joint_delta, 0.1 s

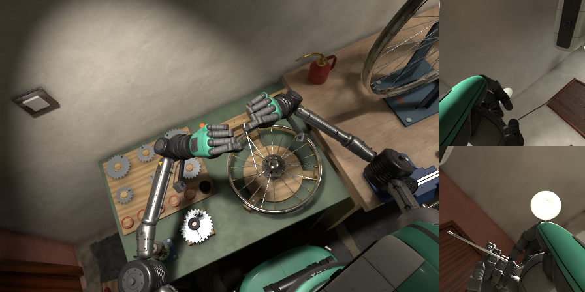R joints 58 24 -45 80 2 67 69, 462 20 487, -12 98 16, -30 -19 93, 0, tips 18 38 106, 19 51 108, 7 45 64, -10 42 58, -22 41 52. L joints 79 39 -72 79 18 83 73, 425 34 475, -36 -93 -9, 31 -3 -95, 6, tips 18 -32 106, 18 -62 108, 6 -43 74, -10 -40 66, -21 -39 60. Torso joints 330. Base. Camera 143 137 1181, 40 -6 -91, -40 -91 -11

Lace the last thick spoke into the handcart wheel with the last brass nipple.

Rt501503498i501497498m500500501r500500500l500500500 L494498501503504499497501t500500500i500501500m500500500r500500499l500500500
